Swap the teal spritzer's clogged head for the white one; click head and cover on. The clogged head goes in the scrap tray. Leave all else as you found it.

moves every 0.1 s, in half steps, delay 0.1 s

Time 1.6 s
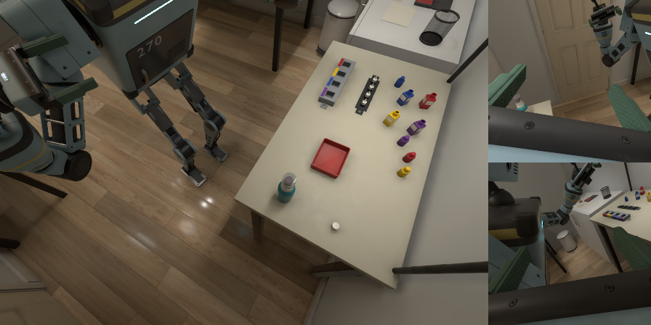C562 R414573352578507563559526424110e359643330 L521574398430507429436538567110e536619493

hold
B503498500
B512492500
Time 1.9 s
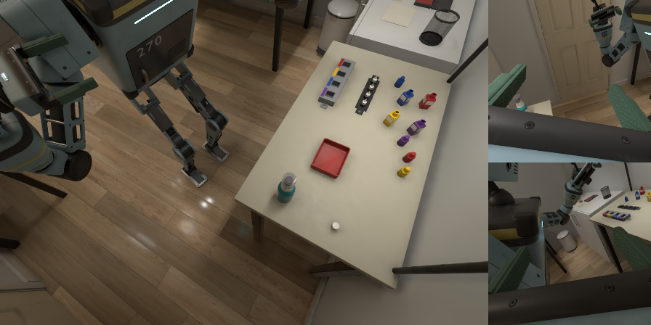C562 R414573352578507563559526424110e359643330 L521574398430507429436538567110e536619493

B524484500
B534477500
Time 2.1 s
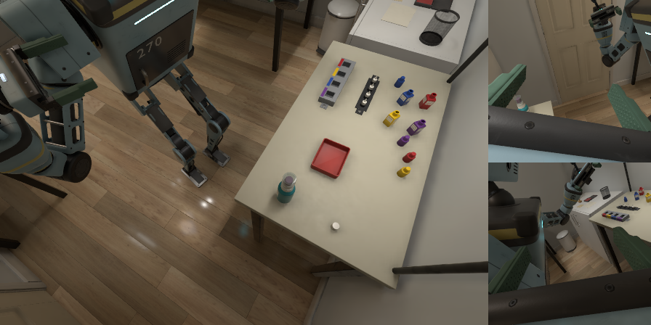C562 R415572349578507563559526424110e360643328 L522574396430506429436538567110e536619490

B542472500
B547469501
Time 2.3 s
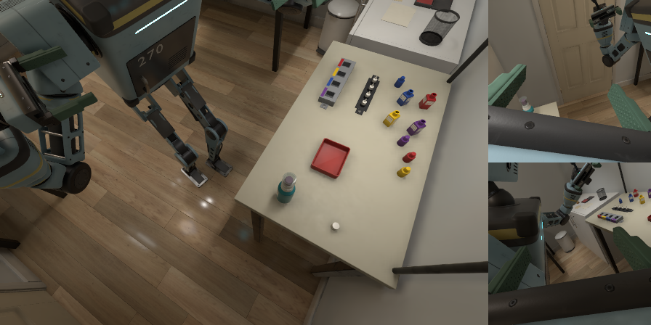C562 R418573339578507563559526424110e362643320 L524574385430507429436538567110e538619482

B549468501
B547469500
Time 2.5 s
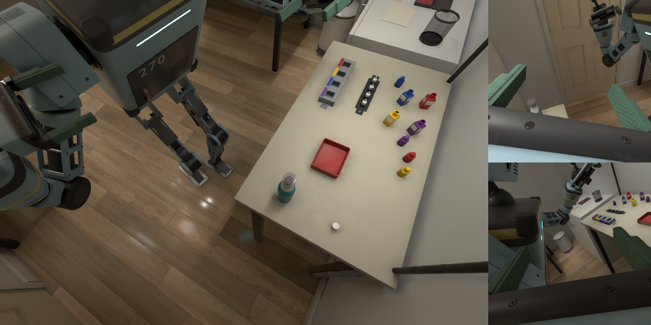C562 R421573327578507563559526424110e366643308 L528574373430507429436538567110e542619471

B542472500
B534477500
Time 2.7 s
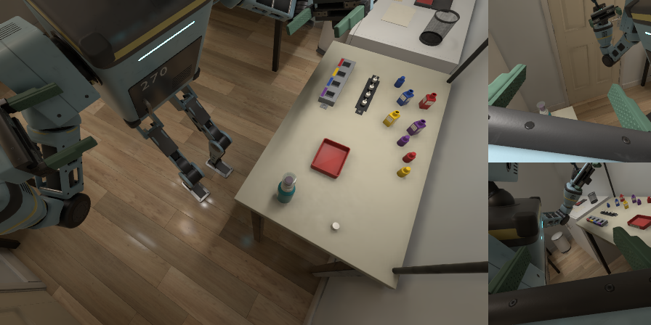C562 R425573314578507563559526424110e369643296 L531574361430507429436538567110e545619459

B523484500
B512492500
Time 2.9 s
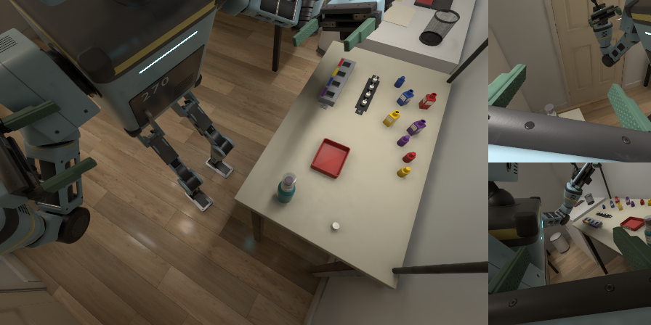C562 R427573306578507563559526424110e372643286 L534574353430507429436538567110e547619449

hold
hold
